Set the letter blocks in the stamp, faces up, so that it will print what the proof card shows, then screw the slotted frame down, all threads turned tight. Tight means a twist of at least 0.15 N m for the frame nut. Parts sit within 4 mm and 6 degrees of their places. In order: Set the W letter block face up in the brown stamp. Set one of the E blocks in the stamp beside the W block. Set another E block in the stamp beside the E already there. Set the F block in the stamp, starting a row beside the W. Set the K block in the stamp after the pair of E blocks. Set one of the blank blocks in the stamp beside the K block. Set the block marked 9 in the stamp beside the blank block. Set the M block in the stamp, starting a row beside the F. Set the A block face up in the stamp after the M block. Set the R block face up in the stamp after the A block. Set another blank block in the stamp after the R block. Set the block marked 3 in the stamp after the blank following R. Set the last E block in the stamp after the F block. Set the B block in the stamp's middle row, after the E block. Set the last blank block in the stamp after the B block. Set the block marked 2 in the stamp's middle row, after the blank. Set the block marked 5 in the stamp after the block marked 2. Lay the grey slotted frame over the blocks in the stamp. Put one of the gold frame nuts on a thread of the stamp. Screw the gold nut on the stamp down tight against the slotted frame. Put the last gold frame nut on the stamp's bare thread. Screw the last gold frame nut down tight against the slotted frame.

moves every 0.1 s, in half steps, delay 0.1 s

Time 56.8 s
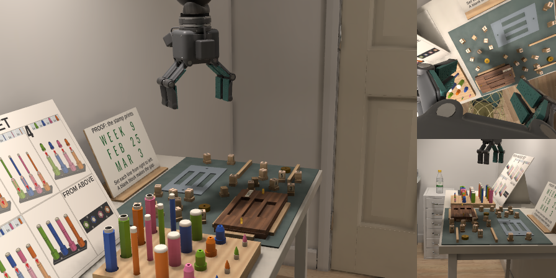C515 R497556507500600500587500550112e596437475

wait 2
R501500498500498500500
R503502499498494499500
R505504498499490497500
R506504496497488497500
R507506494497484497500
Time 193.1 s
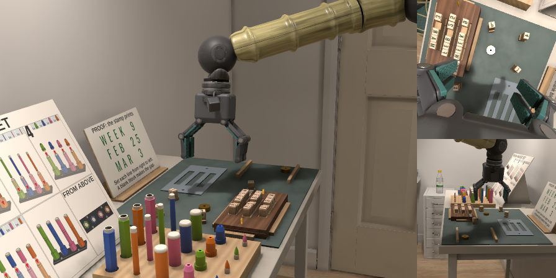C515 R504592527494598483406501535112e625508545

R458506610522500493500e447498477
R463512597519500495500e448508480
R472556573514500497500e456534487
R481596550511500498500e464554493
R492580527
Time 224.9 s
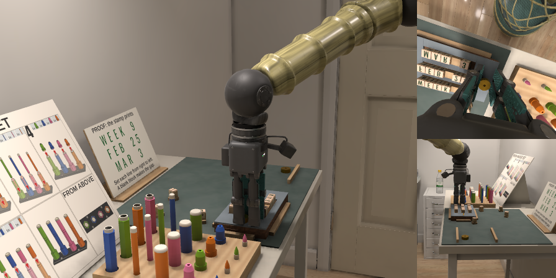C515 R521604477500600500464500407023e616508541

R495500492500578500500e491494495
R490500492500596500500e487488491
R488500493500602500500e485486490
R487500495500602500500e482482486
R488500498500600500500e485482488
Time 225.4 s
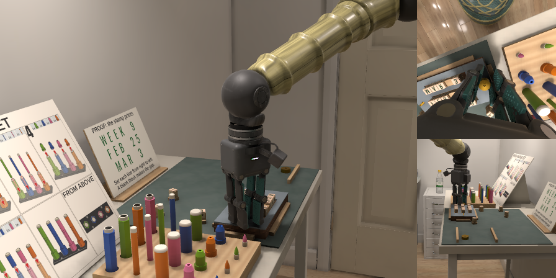C515 R519604475500600500410500456023e613506539

R487500499500602500500e487482489
R489500502500602500500e487482489
R488500504500604500500e489480489
R489500506500606500500e490478487
R490500509500606500500e492478488
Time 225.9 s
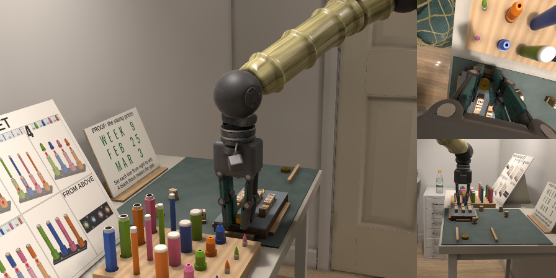C515 R516604475500600500413500549023e609500536

R493500512500606500500e494476489
R495500513500606500500e495476490
R497500514501606498500e496472488
R501500513501606498500e497468486
R502500511502594501500e500472489
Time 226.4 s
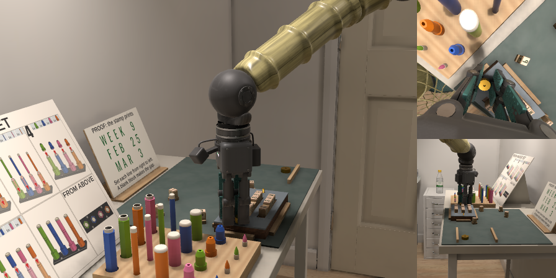C515 R514604478500600499495501600023e608494533

R502500507502554501500e498482493
hold
hold
R500500500501490498506
R499500497500476500500
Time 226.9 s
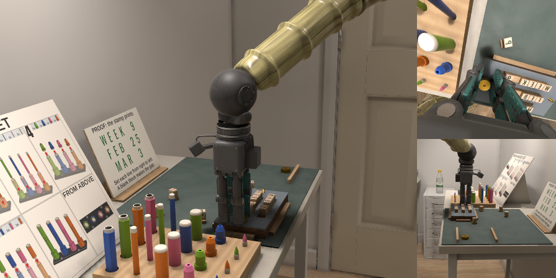C515 R514604480500600500538500593023e607490532

R498500493500442500500e502518507
R498498489500410500500e502528511
R501500487500396500500e502528511
R503500486500392500500e504526512
R506500485500392500500e503524510
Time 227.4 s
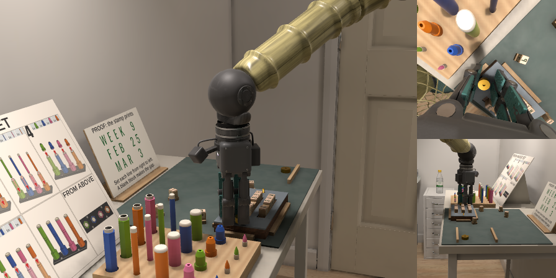C515 R514604478500600500477500597029e608495534

R509500488500394500500e506524511
R510500491499394502500e510524513
R511500494499396502500e512522513
R512500496500398500500e509520510
R513500499500398500500e513520511
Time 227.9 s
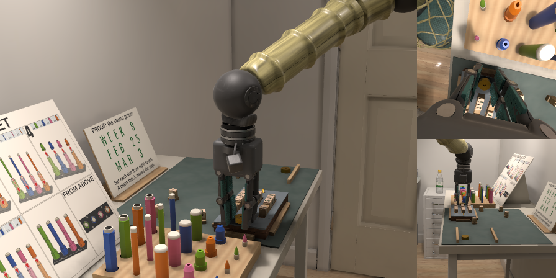C515 R516603475500600500405500532029e610502537

R513500501500398500500e515518512
R512500502500398500500e515518512
R511500504500398500500e513514509
R510500508500400500500e515514510
R509500510500400500500e513516509
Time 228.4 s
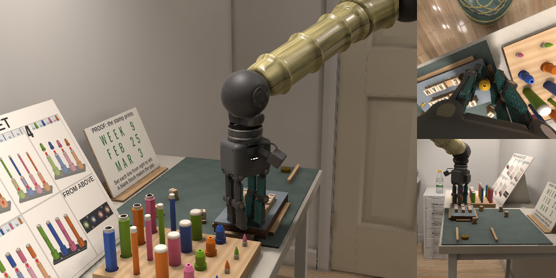C515 R520604476500600500419500441029e613506540

R508500507500412500492e512514509
R503500503500452500500
R500500500500494500500
R497500497500528500500
R496500494500552500500e493492495
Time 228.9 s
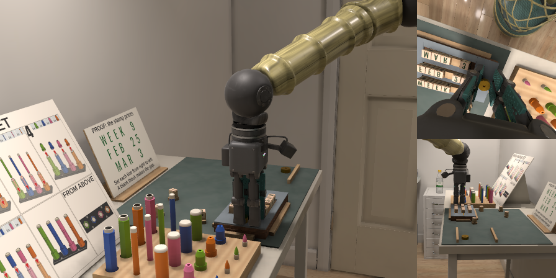C515 R521604477500600500465500406023e616509542

R492500493500576500500e491492495
R490500492500594500500e487488491
R490500494500600500500e487486491
R489500496500602500500e487486491
R487500499500602500500e485482488
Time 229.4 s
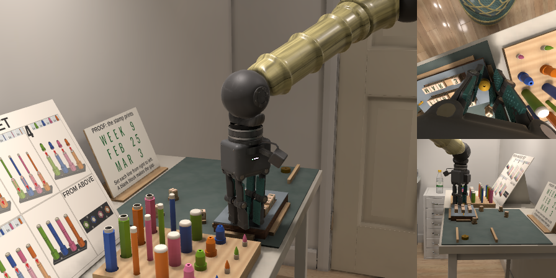C515 R519604475500600500411500453023e613506540

R487500501500602500500e487480489
R488500504501602498500e487480489
R489502506501606498500e489480489
R490502509503606499500e488478487
R491502512502606501500e492476488
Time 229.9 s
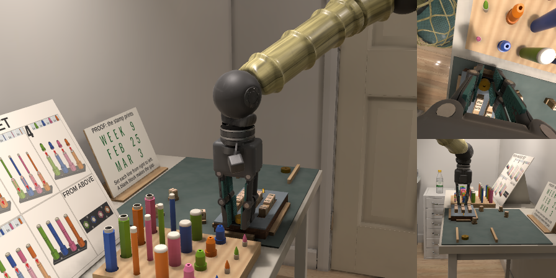C515 R516604475500600499412500547023e609501536

R493502512500606500500e495474490
R497502514501606498500e497474490
R499502515501608498500e496472488
R501502515503608499500e497466486
R503500514503596499500e498472489
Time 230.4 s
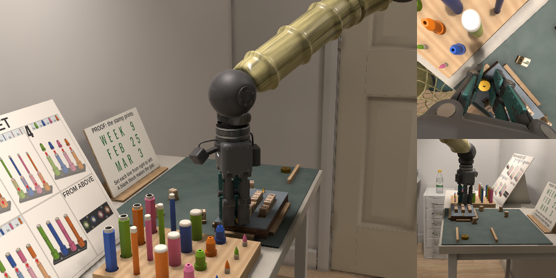C515 R514604478500600499493501600023e608495534

R503500508501558498500e498482493
hold
hold
R500500500502496501506
R500500500502490501500
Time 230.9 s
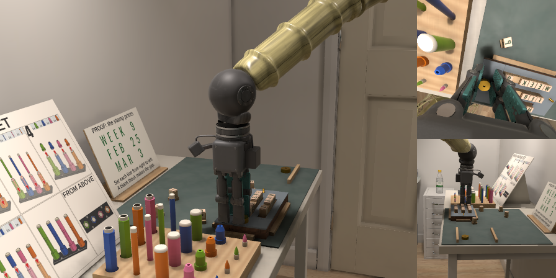C515 R514604480500600499538501592023e608491532

R499500497500476500500
R499500491500442500500e502518507
R498500489500410500500e502528511
R501500487500396500500e502530511
R503500486500392500500e502528511
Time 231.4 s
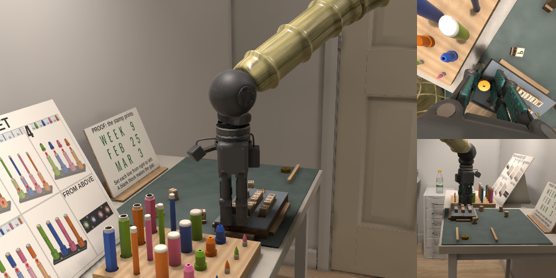C515 R514604479500600500497500600029e608494533

R507500488500392500500e503524510
R509500488500392500500e506524511
R510500491499394502500e510526513
R511500494499396502500e511520511
R513500494500396500500e511518511
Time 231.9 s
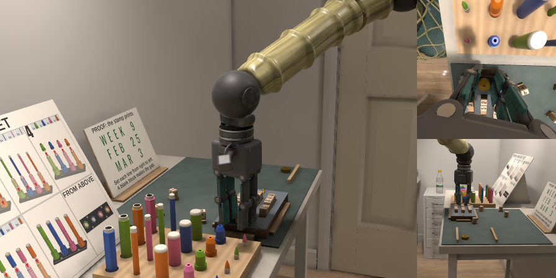C515 R516604476500600500414500550029e609501536

R512500496500398500500e511518511
R513500501500400500500e513516511
R511500504500398500500e515516512
R510500506500398500500e513516509
R510500508500398500500e515516510
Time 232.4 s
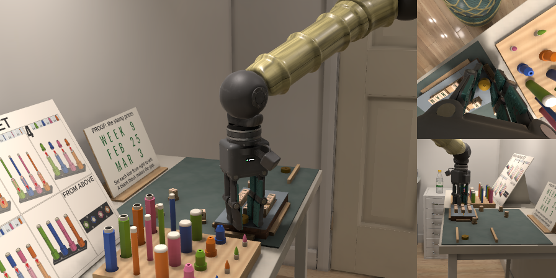C515 R519604475500600500410500457029e613506539

R510500508500400500500e515516510
R508500507500412500492e513514509
R503500503500452500500
R500500500500496500500
R497500497500528500500
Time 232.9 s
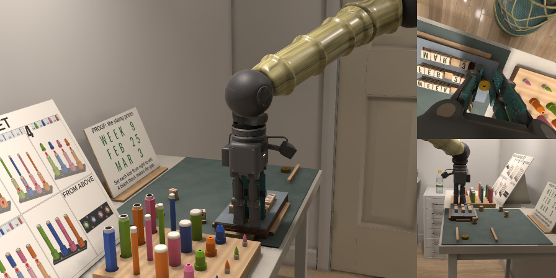C515 R521604477500600500467500406023e616509542

R496500494500552500500e493492495
R492500493500576500500e490492494
R490500492500594500500e485486490
R490500494500600500500e487484491
R489500496500600500500e487486491
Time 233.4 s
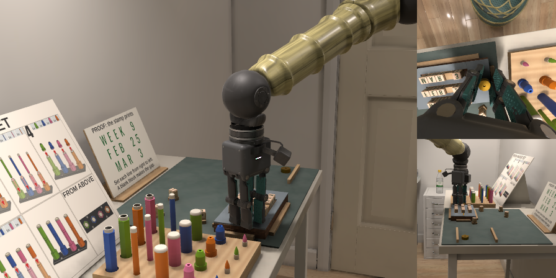C515 R520604476500600500422500438023e613507540

R488500498500602500500e484484487
R487500499500602500500e487482489
R489500502500602500500e487482489
R489500506501606498500e489480489
R490500509501606498500e491482490
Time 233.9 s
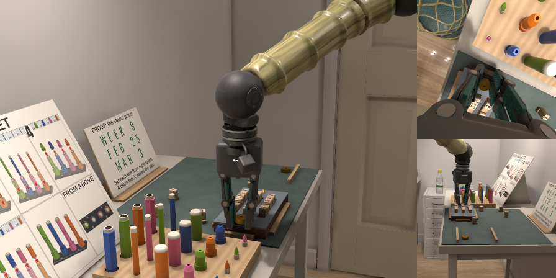C515 R516604475500600500404500529023e610502537

R489500511502606501500e492478488
R493500512502606501500e494474489
R495500513501606498500e495474490
R497500514501606498500e496472488
R501500515502606501500e497468486
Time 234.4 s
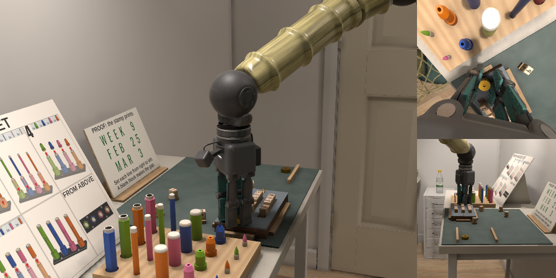C515 R514604478500600499473501596023e608497534

R501500513502596501500e498470489
R502500507501558498500e498482493
R501500503501518498500
hold
hold
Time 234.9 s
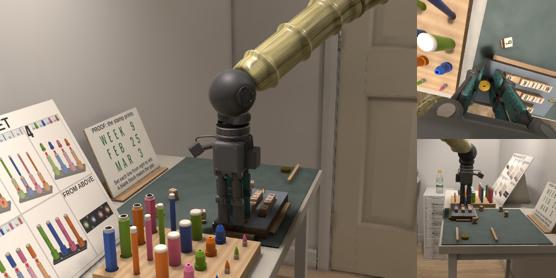C515 R514604480500600499538500593023e608491532

R500500500502494501506
R499500497500482500500
R498498493500448500500e502516507
R498498489500412500500e502526511
R501500487500396500500e502528511
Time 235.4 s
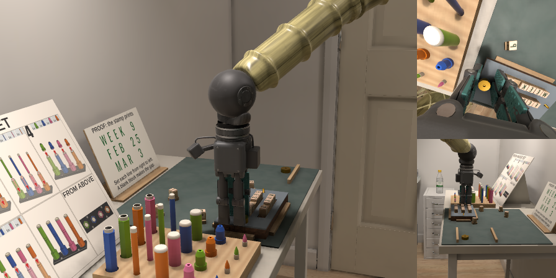C515 R514604479500600500519500598029e608493533

R502502488500404500492e501526509
R503500493500444500500
R501500496500488500500
R499500504500524500500
R498500506500548500500e498488495
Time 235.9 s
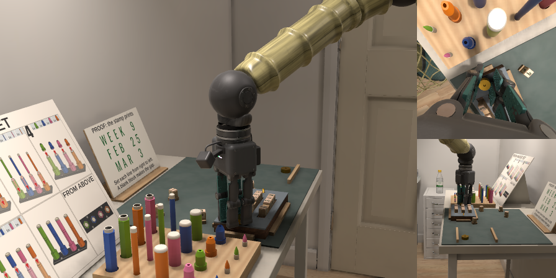C515 R514604477500600500458500591023e608498535

R499500508500566500500e500486496
R498500510500576500500e500482494
R500500511502580501500e499478491
R503500510502574501506e499478491
hold
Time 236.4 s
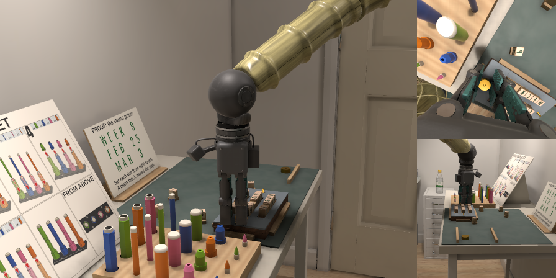C515 R514604479500600500518500598023e608493533

R500498500500492500500
R498498493500444500500e499514504
R498500489500410500500e500530511
R501500485500396500500e500532511
R503500486500394500500e501526509
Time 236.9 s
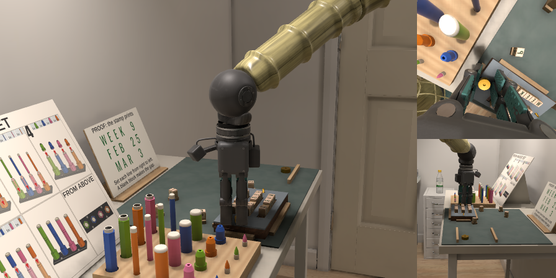C515 R514604479500600500497500600029e608495534

R505500487500392500500e503524510
R507500488500392500500e505524510
R510500491500394500500e508522512
R511500494500396500500e509518510
R512500496499398502500e513518511
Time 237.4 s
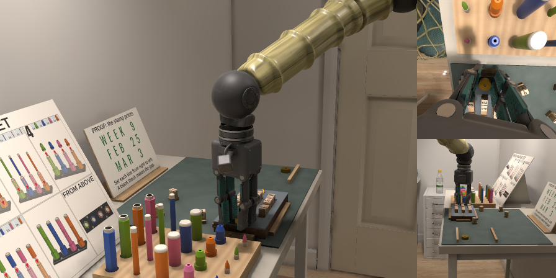C515 R516604475500600500414500550029e609502537

R513500499499398502500e515518512
R513500501500398500500e515518512
R512500502500398500500e512516509
R510500506500398500500e513516509
R510498508500398500500e513516509
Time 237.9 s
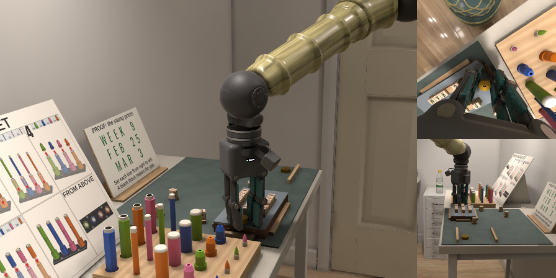C515 R519604475500600500410500457029e613506540

R510500508500400500500e513516509
R506500507500412500484e513512509
R502500505500452500500
R500500500500496500500
R499500497500528500500
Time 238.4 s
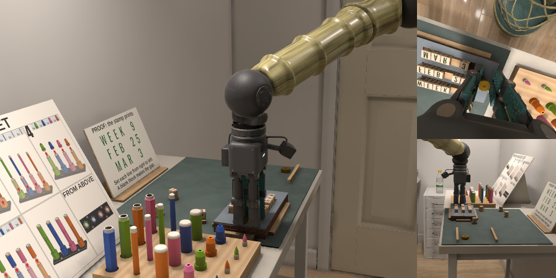C515 R521604477500600500467500406023e616510542

R496500494500552500500e493492495
R494500493500576500500e491494495
R492500493500594500500e490492494
R490500494500602500500e485486490
R489500496500602500500e484482487
